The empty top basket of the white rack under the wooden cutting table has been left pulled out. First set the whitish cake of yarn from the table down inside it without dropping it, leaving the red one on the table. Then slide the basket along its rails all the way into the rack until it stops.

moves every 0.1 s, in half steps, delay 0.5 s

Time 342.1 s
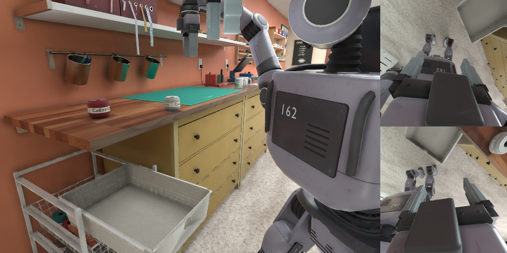C515 R503495466500600500480500598094e567468486 L519489375501600500480500598094e571463334

hold
R501500504
R497500521499504506500
R494500548498508511500
R492504578496512515500
R491512605496518519500e530536548
R492522624496520522500e534548554
R491536637496520522500e532564563
R488554640496520522500
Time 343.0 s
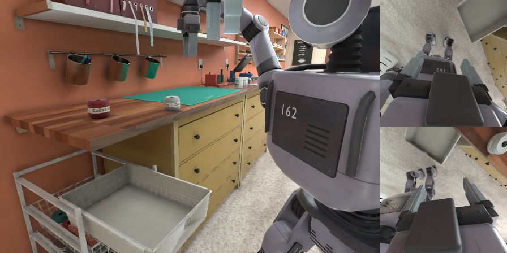C515 R503495471496600499483500599094e568470489 L519489375501600500480500598094e570463334

R484570634498518518500
R478582618501514516500
R472590598502510513500e495588542
R467588576504504509500e482586534
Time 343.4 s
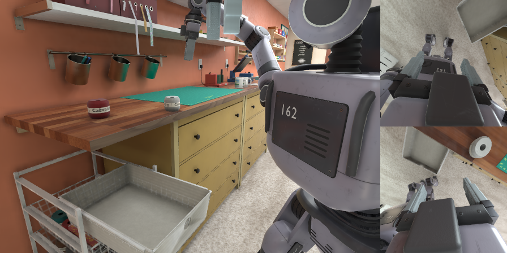C515 R501500497480598497497503600094e575481501 L519489375501600500480500598094e571463334

R460580556504502507500e477572523
R461566536506500506500e477556516
R468550521508498504500e478542510
R476534511e482530505
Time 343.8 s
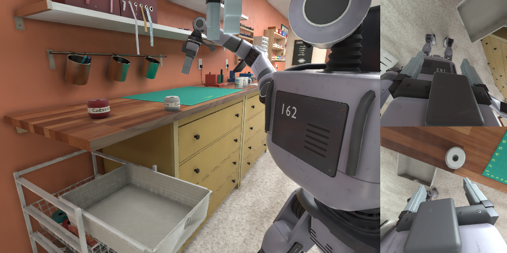C515 R495520525467594498507505600094e577500513 L519489375501600500480500598094e571463334

R486518505503498501500
R494506502
hold
hold
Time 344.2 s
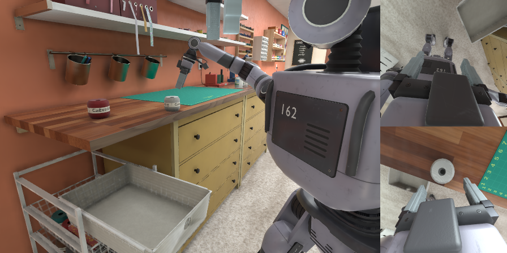C515 R488533532463593501506501600094e572513517 L519489375501600500480500598094e571463334

R492520496
R483540492498502501500
R477552494
R474556498
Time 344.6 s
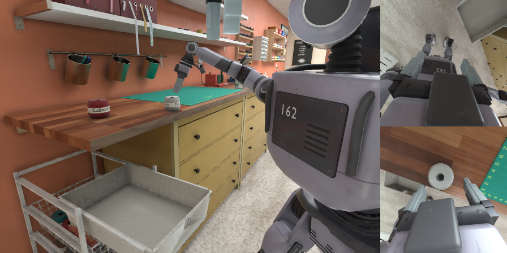C515 R486535533463593502505500600094e570515517 L519489375501600500480500598094e571463334

R476554500
R481546501501500502496
R484538501
R488528501
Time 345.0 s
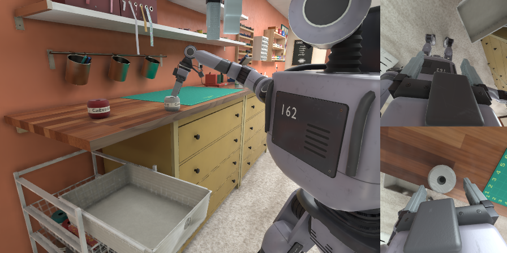C515 R483542532463593502506501600094e570516517 L519489375501600500480500598094e571463334

R493516500
R497504499500500500496
hold
R500500500502500499496
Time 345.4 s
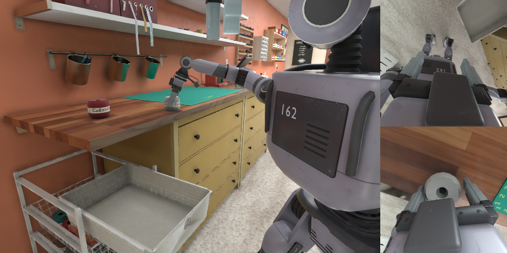C515 R478553532462592502506500600094e569518517 L519489375501600500480500598094e571463334

hold
R500500500500500500496
hold
R500500500500500500496
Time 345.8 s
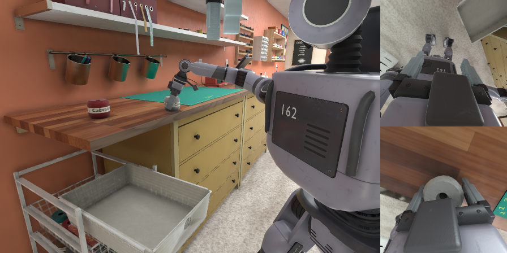C515 R477555531462592502506500600087e568518517 L519489375501600500480500598094e571463334

hold
R500500500500500500496
hold
R502496499500500500496
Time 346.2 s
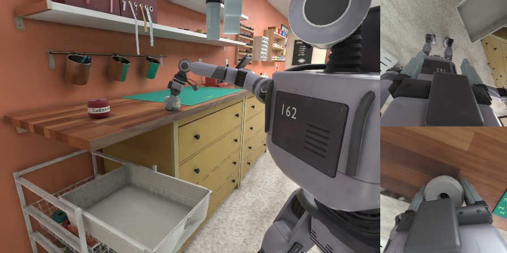C515 R477555531462593503506500600080e568518517 L519489375501600500480500598094e571463334

R505478497
R507456493500500500496
R510444472
R512442446499502498496
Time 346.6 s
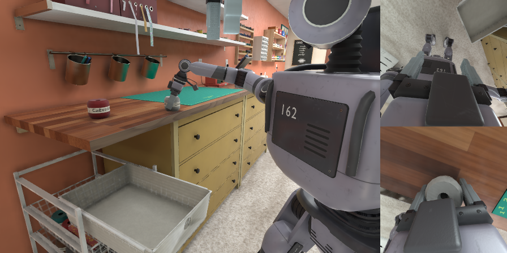C515 R477555532462593503506500600077e568518517 L519489375501600500480500598094e571463334

R512458422500506500500
R510482404500510500496
R508496398500512500500
R506502395497512499496
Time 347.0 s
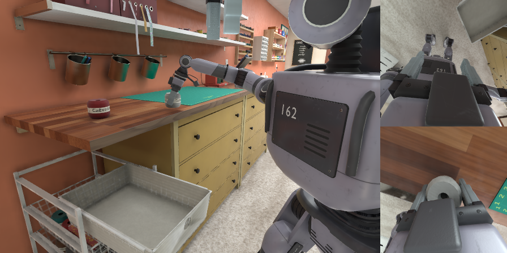C515 R479545527462593503506500600072e568518517 L519489375501600500480500598094e571463334

R506504395497512499506
R506510395499512498506
R503520397499512498506
R499532402500514500506e423562475
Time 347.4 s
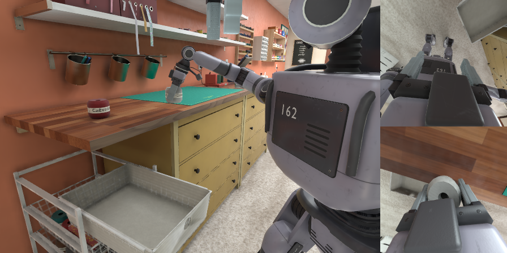C515 R481541509463593506513499599070e568518517 L519489375501600500480500598094e570463334

R496548408500514500506e443538476
R491562419498514501506e456526477
R487580434497514499506e467528479
R484590448499514498506e477534484
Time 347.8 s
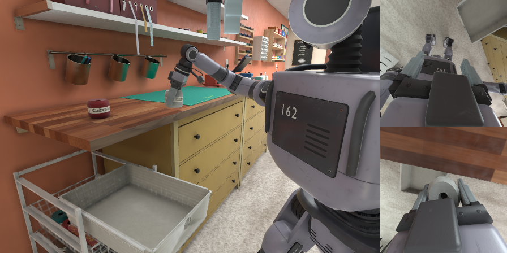C515 R482544483464593509524500597066e554530515 L518489375501600500480500598094e570463334

R483598463500512500506
R479600476500512500506
R479602483498514501506
R479602487498514501506
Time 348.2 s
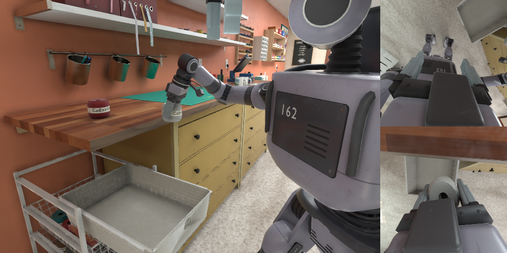C515 R481557468465593513533500594064e543538509 L519489375501600500480500598094e571463334

R479602487500512500506
R479604487500512500506
R479602490500510500506
R480604492500510500506
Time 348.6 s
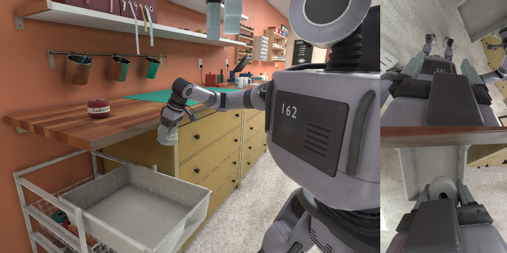C515 R477579461466593516543500590062e540546506 L519489375501600500480500598094e571462334

R482604495500508500506
R483604497
R486604500498502501506
R488606503
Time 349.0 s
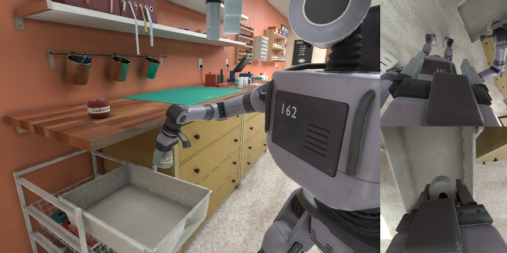C515 R472602458468593519551500586060e539556501 L519489375501600500480500598094e571462334

R487604506501500502506
R488600508
R491590508500500500506
R493574507
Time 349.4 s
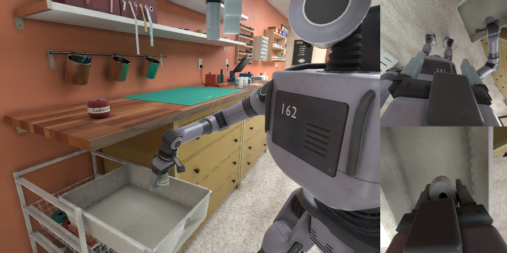C515 R468629457469593520555500584059e539566494 L519489375501600500480500598094e571462334

R496558505500500500506
R497544502
R498534501
R498528501500500500506
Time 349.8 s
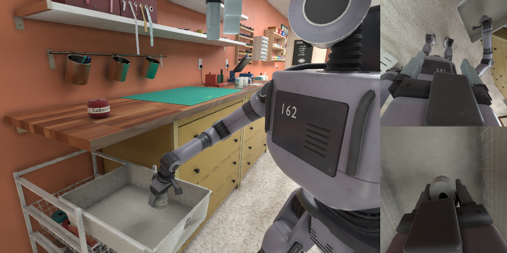C515 R466648458469593520555500584058e539574487 L519489375501600500480500598094e571462334

R500514500
hold
hold
hold
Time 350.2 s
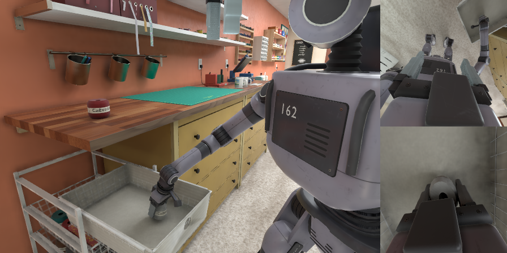C515 R466660459469593520555500584058e539578482 L519489375501600500480500598094e571462334

R500500500
hold
hold
hold
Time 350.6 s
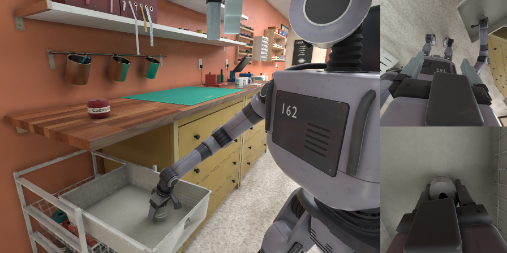C515 R465660459469593521555500584057e539579482 L519489375501600500480500598094e571462334

R500500500500500500537
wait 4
R498500501
hold
hold
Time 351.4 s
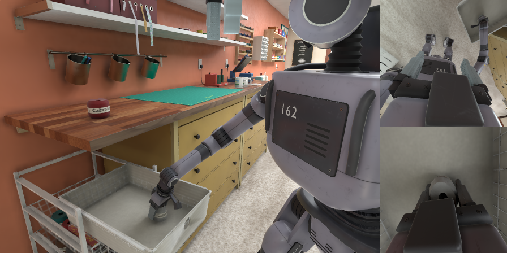C515 R465660459469593520555500584057e539579482 L519489375501600500480500598094e571462334

R503482498
R505462497
R508440497
R508424494
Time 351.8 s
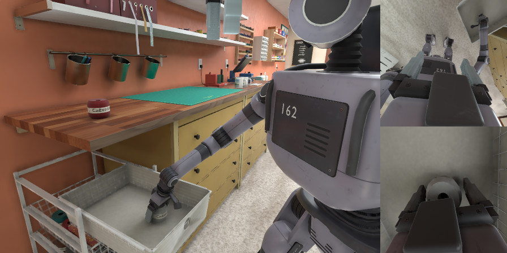C515 R465660459469593520555500584094e539579482 L519489375501600500480500598094e571462334

R512410492
R515402487
R530410473e499470527
R546424457500500500500
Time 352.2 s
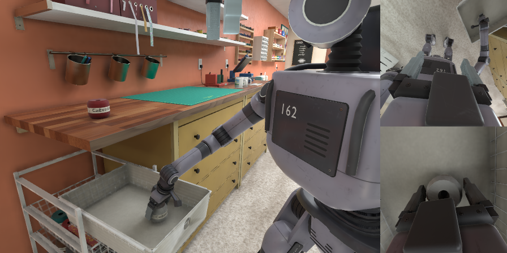C515 R466654459469593520555500584094e539576486 L519489375501600500480500598094e571462334

R563450443
R572474435
R576492427
R576498427
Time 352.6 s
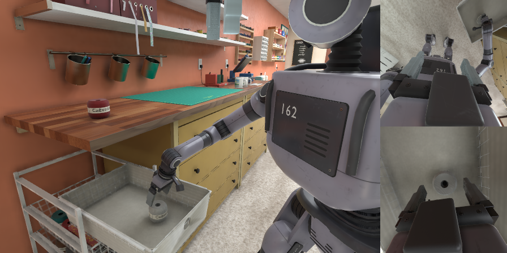C515 R469633456469593520555500584094e540570493 L519489375501600500480500598094e571462334

R578502426
R576504427
R576508430e501536456
R573516434500498500500
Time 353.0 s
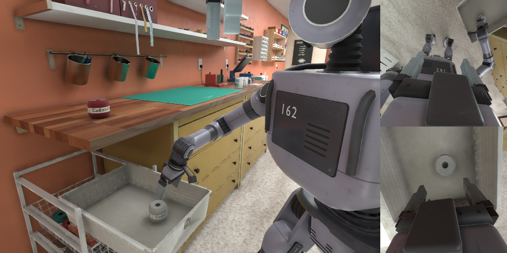C515 R486624441468593520555500584094e541572491 L519489375501600500480500598094e571463334

R556538448
R539558462
R518570481
R499570498
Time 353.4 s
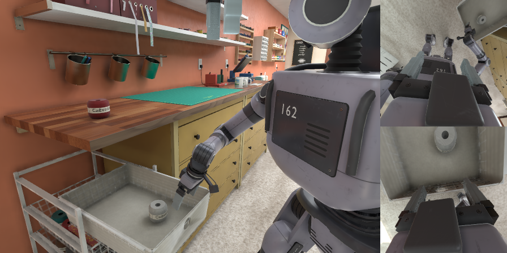C515 R501624427468593520555501584094e542580483 L519489375501600500480500598094e571462334

R485556510
R473536518
R467518522e490486514
R462506526
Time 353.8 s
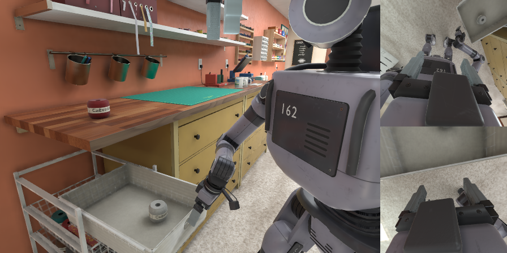C515 R512634416468593520554501584094e546587476 L519489375501600500480500598094e571462334

R460500527
R459500528
R447500536502500503500
R439498541504500507500
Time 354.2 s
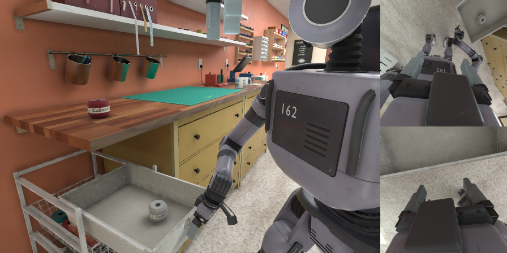C515 R507645420468593520554500584094e546586477 L519489375501600500480500598094e571462334

R431498544504500507500
R426496547504500507500
R424496549504500509500
R427496549505500511500e481482508
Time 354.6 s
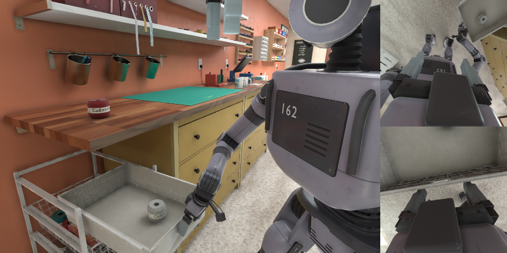C515 R497645426468592520554500584094e544583480 L519489375501600500480500598094e571462334

R427496549507500510500e479482505
R427496549506500508500
R425498550506500508500
R425498550507500510500
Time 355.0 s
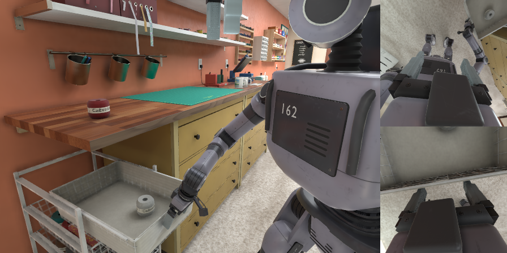C515 R483645435464590523554500584094e541579482 L519489375501600500480500598094e571462334

R427496549507500510500
R428496546506500508500
R428496546506500508500
R430498547503500508500
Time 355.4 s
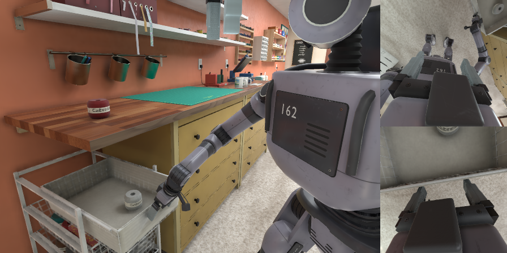C515 R467644446458587526554501584094e536576482 L519489375501600500480500598094e571462334

R439498541503500508500
R449498535503500505500
R462498526502500503500
R473498518
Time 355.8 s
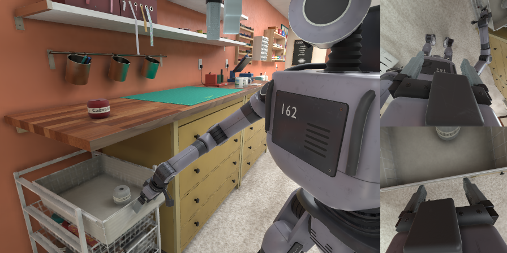C515 R448644458452582531554500584094e531575479 L519489375501600500480500598094e571462334

R488500508501500502500
R497500502
hold
hold
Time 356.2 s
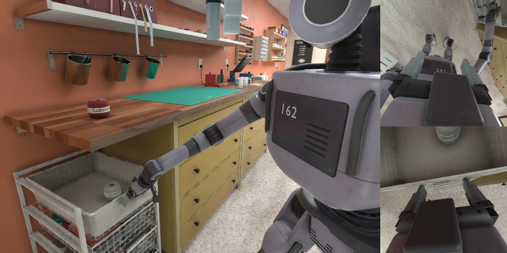C515 R437644465449580533554500584094e527573474 L519489375501600500480500598094e571462334

R498500501
R493500504
R489500505
R489500505
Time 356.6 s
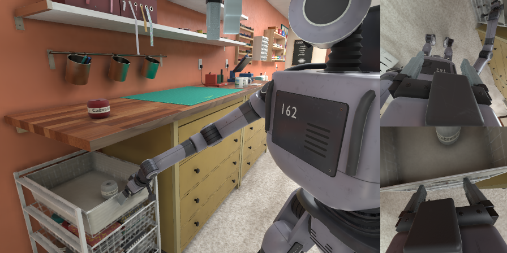C515 R435644467448579533554500584094e526573473 L519489375501600500480500598094e571462334

R500500500
hold
hold
hold
hold
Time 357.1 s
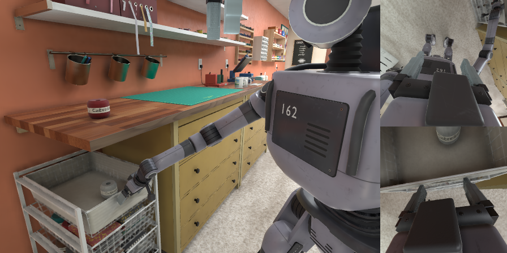C515 R434644467449579533554500584094e525573471 L519488375501600500480500598094e571462334

hold
R520494487
R543488471
R563484460
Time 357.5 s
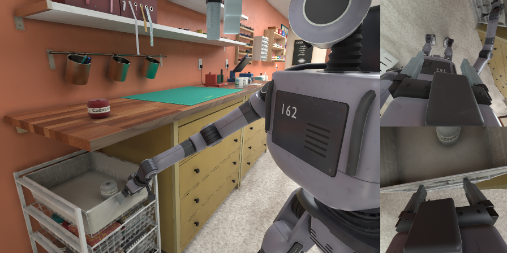C515 R434644467448579533554500584094e525573472 L519489375501600500480500598094e571462334

R572480454
R575480450
R573482451
R561484461
R545488470
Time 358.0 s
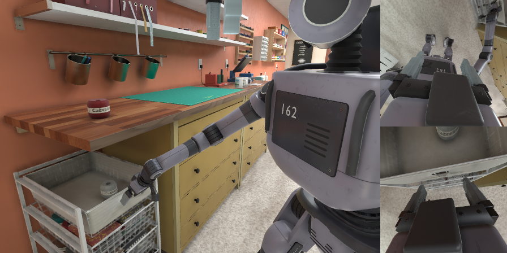C515 R445641461448579533554500584094e530574478 L519489375501600500480500598094e571463334

R525494483e503498505
hold
hold
R500502500500500500500
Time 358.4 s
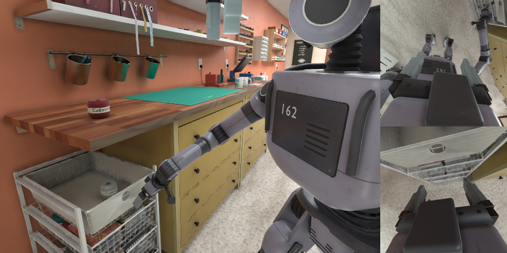C515 R459637451448579533554501584094e536576483 L519489375501600500480500598094e571463334

hold
hold
hold
hold
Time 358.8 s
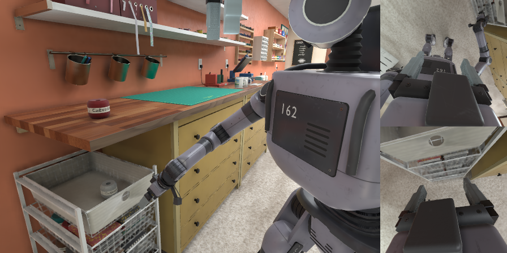C515 R461636450448579533554500584094e537575484 L519489375501600500480500598094e571462334

hold
hold
hold
hold
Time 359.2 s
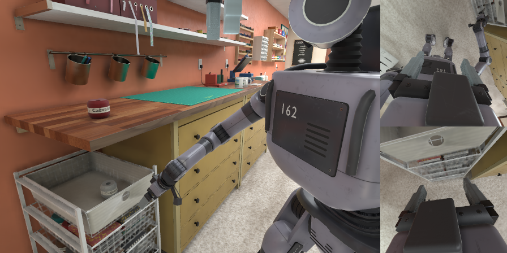C515 R461636450448579533554501584094e537576484 L519489375501600500480500598094e571462334

hold
hold
hold
hold
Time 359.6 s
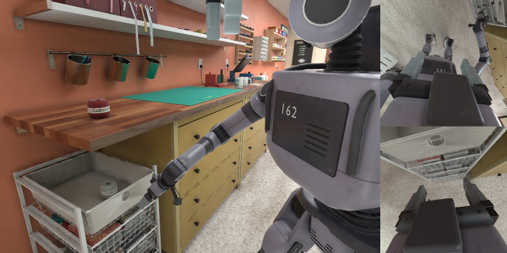C515 R461636450448579533554500584094e537576484 L519489375501600500480500598094e571462334

hold
hold
hold
hold
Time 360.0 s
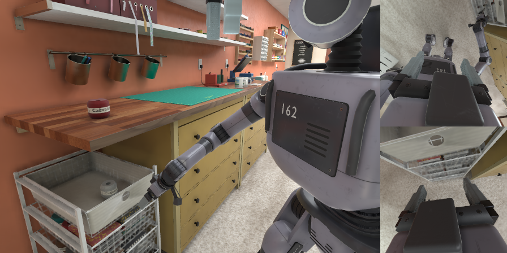C515 R461636450448579533554500584094e537576484 L519489375501600500480500598094e571462334

hold
hold
hold
hold
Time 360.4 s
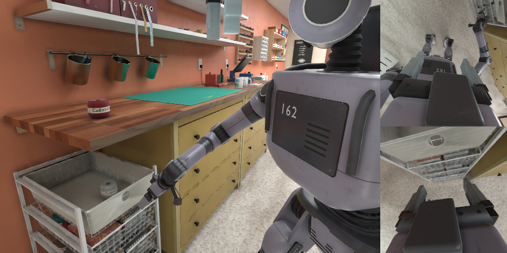C515 R461636450448579533554500584094e537576484 L519489375501600500480500598094e571462334

done
